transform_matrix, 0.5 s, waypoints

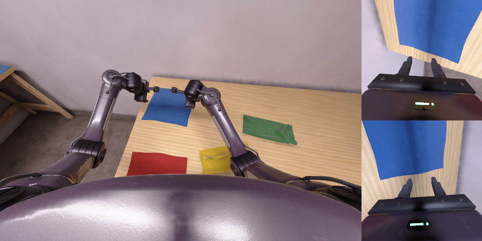R 590 -53 926, 47 0 -88, 87 -15 47, 50. L 631 204 926, 47 0 -88, -87 16 -47, 50. Base. Head 0 58. Camera 125 1 1466, 53 0 -85, 0 -100 0
right matrix: 0.137 0.871 0.473 0.590 0.988 -0.154 -0.002 -0.053 0.071 0.467 -0.881 0.926; gripper: 0.050
left matrix: -0.140 -0.871 0.471 0.631 -0.987 0.159 -0.001 0.204 -0.074 -0.465 -0.882 0.926; gripper: 0.050
base: 0.000 0.000 0.000
head: 0.000 1.014

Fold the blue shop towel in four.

right matrix: 0.160 0.972 0.172 0.624 0.987 -0.163 0.002 -0.052 0.030 0.170 -0.985 0.851
left matrix: -0.166 -0.972 0.170 0.668 -0.986 0.168 0.002 0.205 -0.031 -0.167 -0.986 0.850
